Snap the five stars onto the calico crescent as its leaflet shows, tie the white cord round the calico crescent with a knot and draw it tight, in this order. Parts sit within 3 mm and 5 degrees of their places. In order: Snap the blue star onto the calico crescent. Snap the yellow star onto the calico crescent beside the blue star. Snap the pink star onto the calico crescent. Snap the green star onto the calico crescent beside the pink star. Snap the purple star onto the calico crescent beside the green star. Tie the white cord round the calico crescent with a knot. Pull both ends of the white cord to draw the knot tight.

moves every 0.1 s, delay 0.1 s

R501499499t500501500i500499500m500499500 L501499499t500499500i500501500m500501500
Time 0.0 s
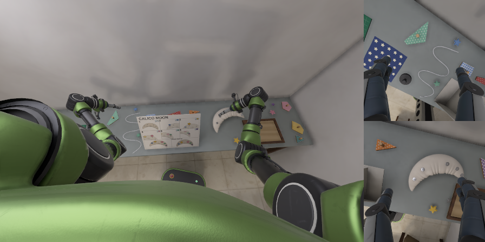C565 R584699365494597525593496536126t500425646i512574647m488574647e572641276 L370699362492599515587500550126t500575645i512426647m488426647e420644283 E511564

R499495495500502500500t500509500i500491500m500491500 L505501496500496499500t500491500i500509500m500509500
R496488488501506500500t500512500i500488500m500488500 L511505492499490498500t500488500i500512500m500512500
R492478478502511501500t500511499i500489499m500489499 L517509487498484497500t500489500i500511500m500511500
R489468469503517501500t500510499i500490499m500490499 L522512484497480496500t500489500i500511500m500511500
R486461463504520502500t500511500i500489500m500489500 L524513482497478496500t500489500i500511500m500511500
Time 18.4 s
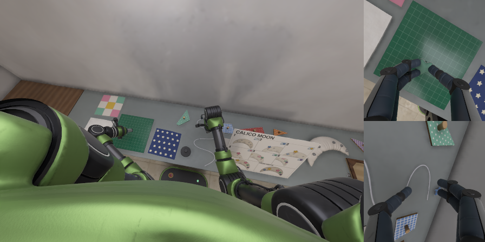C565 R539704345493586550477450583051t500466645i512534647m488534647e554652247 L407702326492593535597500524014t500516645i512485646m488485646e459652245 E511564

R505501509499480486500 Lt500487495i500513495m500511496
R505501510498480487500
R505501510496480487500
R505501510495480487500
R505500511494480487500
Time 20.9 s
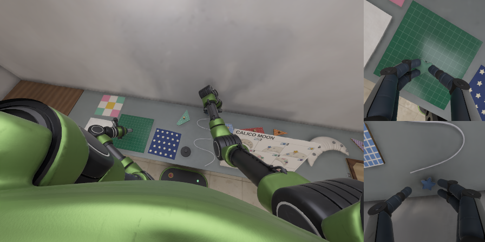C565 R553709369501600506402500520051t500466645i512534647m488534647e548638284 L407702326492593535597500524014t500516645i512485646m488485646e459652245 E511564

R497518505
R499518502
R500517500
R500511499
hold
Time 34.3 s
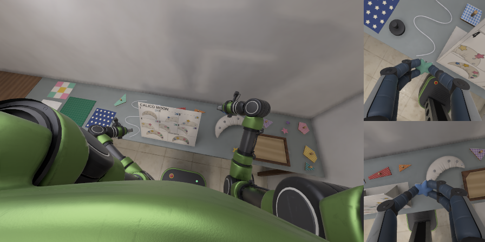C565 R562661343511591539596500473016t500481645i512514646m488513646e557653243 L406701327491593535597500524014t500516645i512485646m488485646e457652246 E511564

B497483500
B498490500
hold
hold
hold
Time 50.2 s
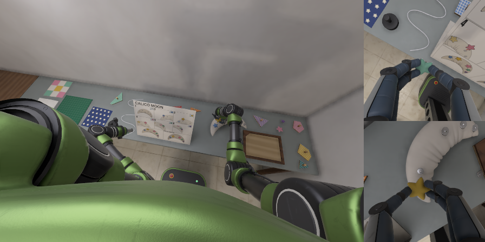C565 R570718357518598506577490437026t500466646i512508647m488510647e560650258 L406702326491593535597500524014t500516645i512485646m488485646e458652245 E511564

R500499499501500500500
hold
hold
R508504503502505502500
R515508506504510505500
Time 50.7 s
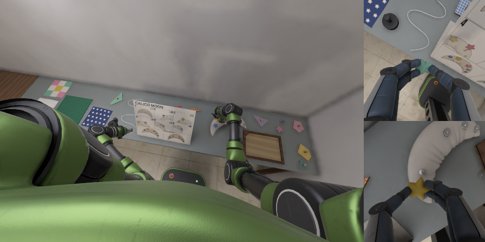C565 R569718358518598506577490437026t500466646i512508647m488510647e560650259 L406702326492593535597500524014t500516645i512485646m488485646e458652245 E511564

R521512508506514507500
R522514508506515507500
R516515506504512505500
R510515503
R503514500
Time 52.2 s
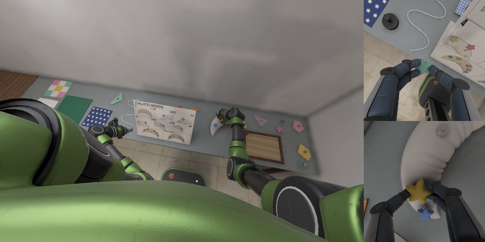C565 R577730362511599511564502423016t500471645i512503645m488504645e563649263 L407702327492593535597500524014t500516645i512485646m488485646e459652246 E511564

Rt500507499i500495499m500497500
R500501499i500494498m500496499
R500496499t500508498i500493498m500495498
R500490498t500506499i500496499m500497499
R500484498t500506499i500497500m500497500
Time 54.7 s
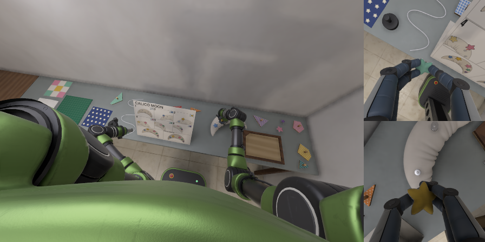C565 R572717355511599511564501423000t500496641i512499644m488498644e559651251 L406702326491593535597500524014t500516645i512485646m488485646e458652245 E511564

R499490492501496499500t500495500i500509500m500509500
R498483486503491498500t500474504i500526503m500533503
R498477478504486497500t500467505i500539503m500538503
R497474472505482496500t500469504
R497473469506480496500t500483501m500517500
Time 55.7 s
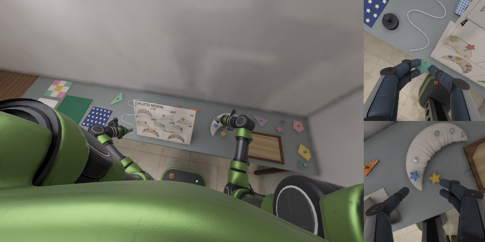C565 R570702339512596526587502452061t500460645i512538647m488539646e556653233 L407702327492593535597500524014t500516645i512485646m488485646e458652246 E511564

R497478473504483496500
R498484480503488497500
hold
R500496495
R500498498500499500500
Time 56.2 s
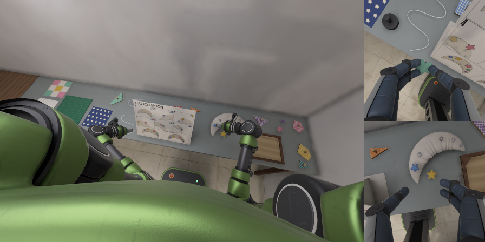C565 R569694330510593534596500472062t500460645i512539647m488539646e553653225 L407702327492593535597500524014t500516645i512485646m488485646e458652246 E511564

hold
hold
R503509501498499501500
R507519504496497501500
R512535507493495501500
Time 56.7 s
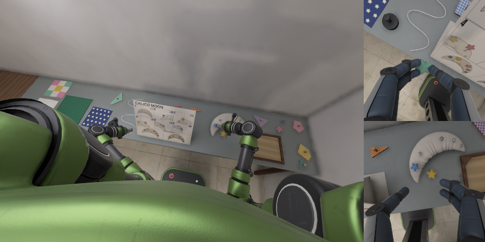C565 R569694330510594534596500473062t500460645i512539647m488539646e553653225 L407702327492593535597500524014t500516645i512485646m488485646e458652246 E511564

R516546510491493502500
R519555512489492502500
R520559512488491502500
R520559512488491502500
R518555511489492502500
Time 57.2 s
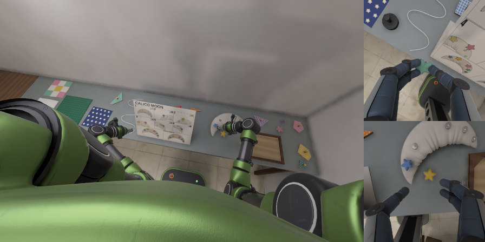C565 R576713334505597523598499482062t500460645i512539647m488539646e558653238 L406702327492593535597500524014t500516645i512485646m488485646e458652246 E511564

R515545509491494502500
R511533506493495501500
R507519503
hold
hold
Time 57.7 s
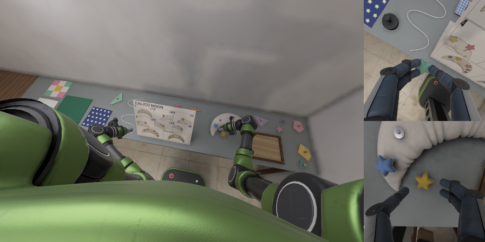C565 R581730337501599511600500491062t500460645i512539647m488539646e564651254 L406702326491593535597500524014t500516645i512485646m488485646e458652245 E511564

R500500499
hold
hold
R500505500
R500511500
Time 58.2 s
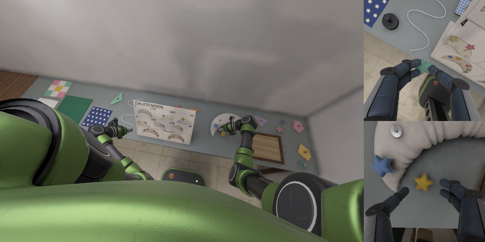C565 R582731337501599510600500492062t500460645i512539647m488539646e565650255 L406702326491593535597500524014t500516645i512485646m488485646e458652245 E511564

R499516500
R499518500
R499518500
R500517500
R500511500
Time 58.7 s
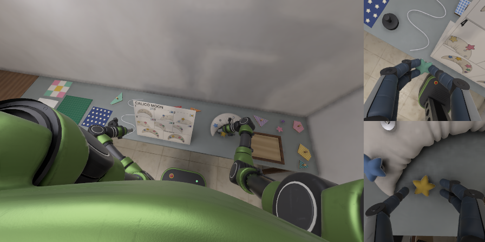C565 R581738338501599510600500491062t500460645i512539647m488539646e566650257 L406702326491593535597500524014t500516645i512485646m488485646e458652245 E511564

hold
hold
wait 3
Rt500505500i500495500m500495500
hold
Rt500505500i500495500
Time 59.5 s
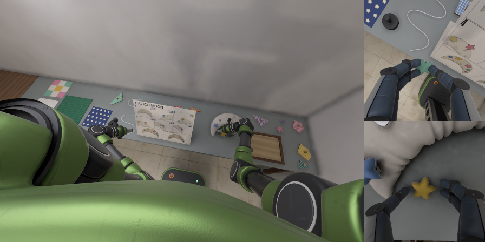C565 R581740338501599510600500492060t500461645i512538647m488539646e567649259 L406702326491593535597500524014t500516645i512485646m488485646e458652245 E511564

Rt500505500i500495500m500495500
Rt500505500i500495500m500495500
Rt500505500i500495500m500495500
Rt500505500i500495500m500495500
Rt500505500i500495500m500495500
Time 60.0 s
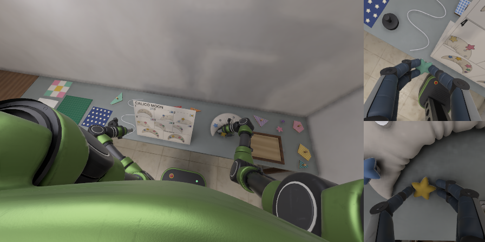C565 R581740338501599510600500492045t500469646i512530647m488532646e567649259 L406702326491593535597500524014t500516645i512485646m488485646e458652245 E511564

Rt500505500i500495500m500495500
Rt500505500i500495500m500495500
Rt500505500i500495500m500495500
Rt500505500i500495500m500495500
Rt500500499i500495500m500500501 Lm500511496
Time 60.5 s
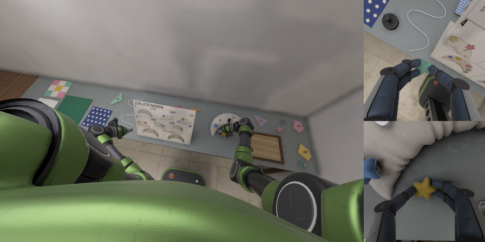C565 R581740338501599510600500492032t500476646i512523647m488527646e567649259 L406702326491593535597500524014t500516645i512485646m488485646e458652245 E511564

Rt500499500i500494500
Ri500494500
Ri500493499
Ri500493499
Ri500496499m500500499
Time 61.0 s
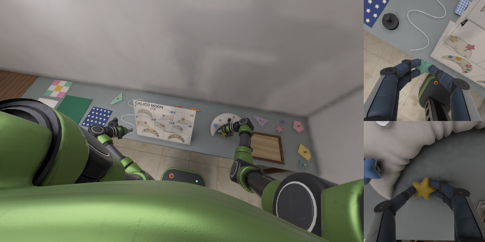C565 R581740338501599510600500491031t500474646i512518647m488527647e567649259 L406702326492593535597500524014t500516645i512485646m488485646e458652246 E511564

Rt500513495i500490496m500490497
Rt500525490i500482492m500481494
Rt500533484i500475488m500476491
Rt500528488i500476489m500481494
R500500499t500521492i500479491m500487496
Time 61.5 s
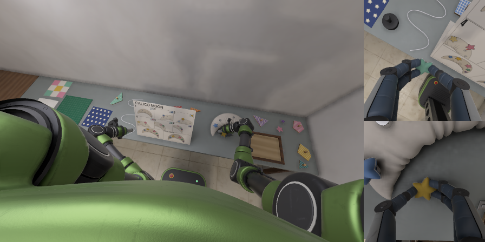C565 R581740338501599510600500492024t500479644i512517647m488521645e567649258 L406702326491593535597500524014t500516645i512485646m488485646e458652245 E511564

Rt500519493
Rm500488496
Ri500480491
Rt500522492i500479491m500487496
Rt500524490i500476490m500484495
R500498499t500528487i500473487m500481493
R500490499
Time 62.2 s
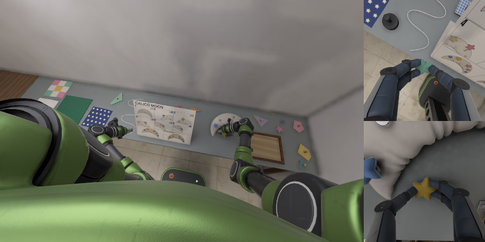C565 R581740338501599510600500491024t500478644i512517647m488521645e567649259 L406702326492593535597500524014t500516645i512485646m488485646e458652245 E511564

R500479499t500526488i500475488m500483494
R500464500t500520492i500479491m500488496
R499454502500502500500t500519493
R495452507500507499500t500521492i500478490m500487496
R490456513500513498500t500524490i500476489m500484495
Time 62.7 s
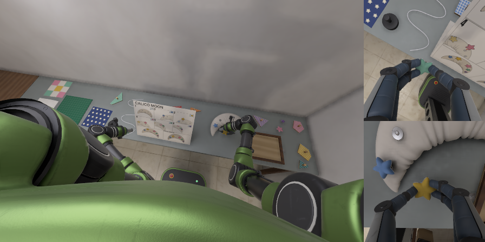C565 R581729338501599510600500490024t500478644i512517647m488521645e565650255 L406702326491593535597500524014t500516645i512485646m488485646e458652245 E511564

R486468519501518497500t500527488i500474488m500482494
R485479523501522496500t500526489
R484489524501523496500t500520493i500479491m500488496
R484495525501523495500t500519493
R483498525501523495500
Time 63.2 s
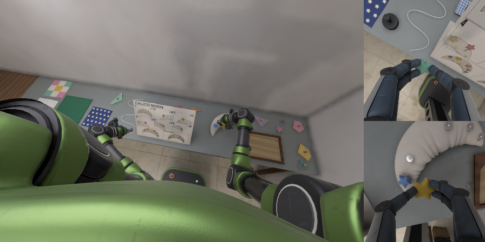C565 R576718346509599509593495464024t500478644i512517647m488521645e562651253 L406702326491593535597500524014t500516645i512485646m488485646e458652245 E511564

R484500525501523495500
R484500523502522496500t500523491i500477490m500486496
R486499520502519497500t500526489i500475488m500483494
R490499514502513498500t500520492i500479490m500488496
Rt500519493i500479491
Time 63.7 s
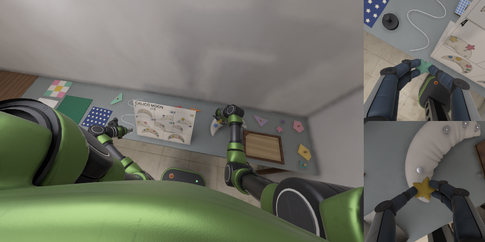C565 R570718356517598506578490438024t500478644i512517647m488521646e560650257 L406702326491593535597500524014t500516645i512485646m488485646e458652245 E511564

hold
R500499499
hold
hold
hold
hold
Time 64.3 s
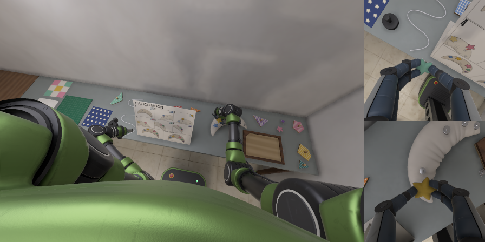C565 R569718357518598506575490435024t500478644i512517647m488521646e559650258 L406702326492593535597500524014t500516645i512485646m488485646e458652245 E511564

R501500498
hold
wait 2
R505503504500506500500
R510507510500512501500
R515510515501517502500
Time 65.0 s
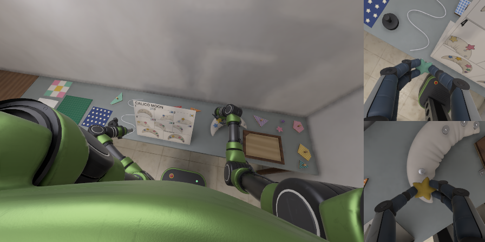C565 R570719358518598506574490433024t500478644i512517647m488521646e560650258 L406702326492593535597500524014t500516645i512485646m488485646e458652245 E511564

R516512517501519502500
R513513514501515501500
R509514509501511501500i500478490
R505513504t500522491i500476489m500485495
R502512501t500519493i500478490m500488496
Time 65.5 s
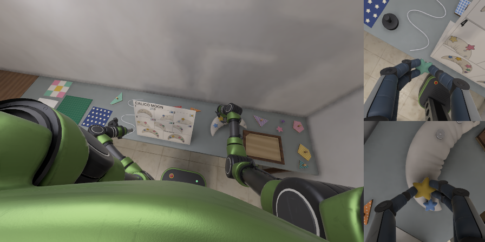C565 R575724363517599503558492419024t500478644i512517647m488521646e561648264 L406702326491593535597500524014t500516645i512485646m488485646e458652245 E511564

R501511500
R500511499
R500511499
R500512498t500520492i500477489m500486495
R500515498t500523490i500475488m500484494
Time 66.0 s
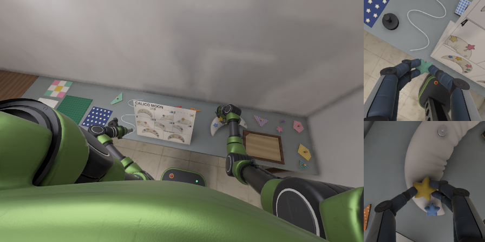C565 R576728365517599503557493418024t500478644i512517647m488521645e562647267 L407702327492593535597500524014t500516645i512485646m488485646e459652246 E511564

R501517497t500526489i500473487m500482494
R501516497t500529486i500475489m500480493
Rt500528487m500481493
hold
hold
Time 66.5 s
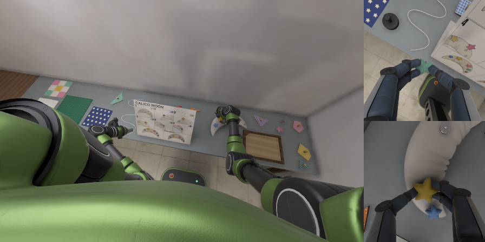C565 R576730365517598504557493418018t500482642i512517645m488517644e562647268 L407702327492593535597500524014t500516645i512485646m488485646e459652246 E511564

R502505497
R502501497
R501496497
R501492497
R501488497
R500486498t500519493i500478492m500488496
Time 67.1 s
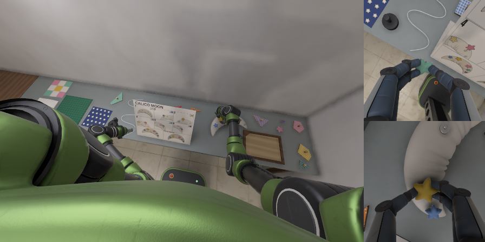C565 R575729364517599503557493418018t500482642i512518646m488517644e562647266 L406702326491593535597500524014t500516645i512485646m488485646e458652245 E511564

R500489498t500516495i500481494m500491497
hold
Rt500516494
hold
hold
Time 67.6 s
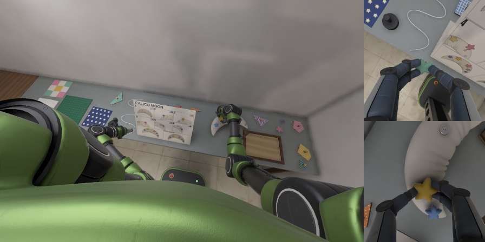C565 R576726364517599503557493418019t500482643i512518647m488517645e562648265 L407702326492593535597500524014t500516645i512485646m488485646e459652245 E511564

hold
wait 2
R499499499
R499499500
hold
hold
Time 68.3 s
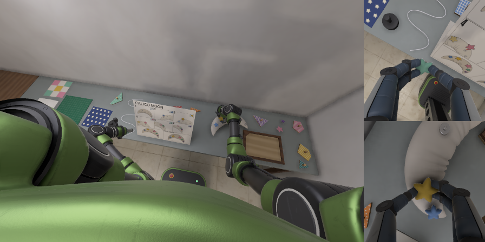C565 R575726364516599503557493418019t500482643i512518647m488517645e561648265 L406702326492593535597500524014t500516645i512485646m488485646e458652245 E511564

hold
hold
R500502499
R500506499
hold
R500503499
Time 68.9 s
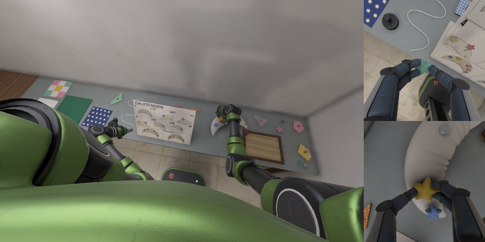C565 R575727364517599503557493418019t500482643i512518647m488517645e561648266 L406702326492593535597500524014t500516645i512485646m488485646e458652245 E511564

hold
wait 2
Rt500509497i500490497m500495499
Rt500499500i500499500m500499500
Rt500498500i500501500m500501500
Rt500497500i500502500m500503500
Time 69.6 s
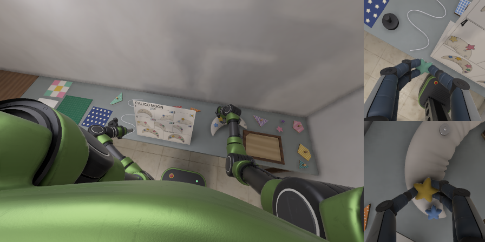C565 R575728364517599503557493418020t500481643i512519647m488518645e561647266 L406702326492593535597500524014t500516645i512485646m488485646e458652245 E511564

Rt500497500i500504500m500504500
Rt500492501i500511500m500509501
Ri500512499m500512501
Rt500494501i500511498m500512501
Rm500510501
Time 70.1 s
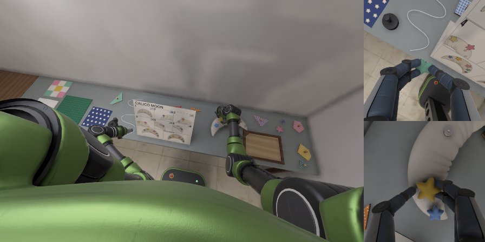C565 R575728364517599503557493418037t500473644i512528647m488526645e561647266 L406702326492593535597500524014t500516645i512485646m488485646e458652245 E511564

Rt500498501m500507501
Rt500498501
Ri500498500
Ri500497500m500502501
Ri500496500m500501501
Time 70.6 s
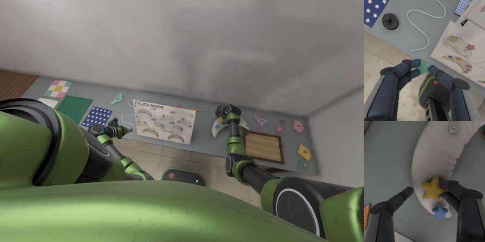C565 R575728364516599503557493418048t500469645i512535646m488534646e561647266 L406702326491593535597500524014t500516645i512485646m488485646e458652245 E511564

Ri500495500m500500501
Ri500495500m500499501
Ri500496500m500498501
Ri500497500m500498501
Rm500498500
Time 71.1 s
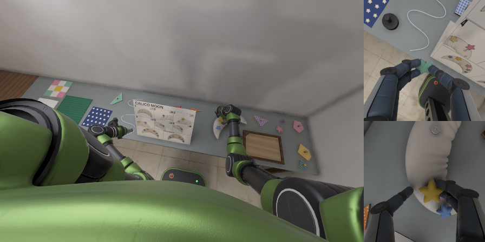C565 R575728364516599503557493418046t500469645i512530647m488534647e561647266 L406702326492593535597500524014t500516645i512485646m488485646e458652245 E511564

Rm500498500
Rm500498500
Rm500498500
Ri500501500
Rm500498499
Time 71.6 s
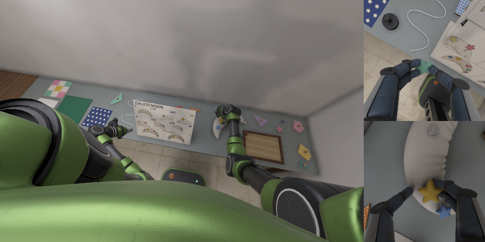C565 R575728364517599503557493418044t500469645i512528647m488531647e561647266 L406702326492593535597500524014t500516645i512485646m488485646e458652245 E511564

hold
Ri500502500
hold
R501500498
R502503497i500503499
R502504496
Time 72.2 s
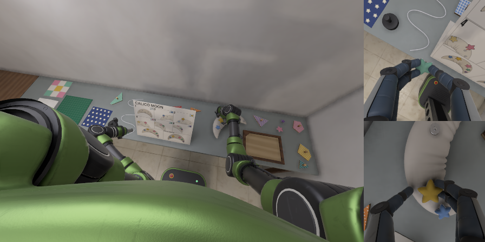C565 R575728364517599503557493418043t500469645i512528647m488531647e561647266 L406702326492593535597500524014t500516645i512485646m488485646e458652245 E511564

R502504496i500503500
Rm500498499
hold
hold
Rt500497500m500502500
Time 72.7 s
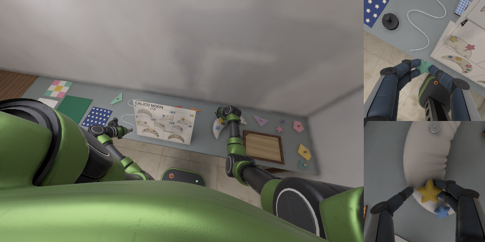C565 R576729363517599503557493418044t500469645i512530646m488530646e562648265 L406702326492593535597500524014t500516645i512485646m488485646e458652245 E511564

Rt500495500i500515500m500522501
Rt500496500i500518499
Ri500516499m500523499
Ri500503500m500514498
Ri500496500m500504499
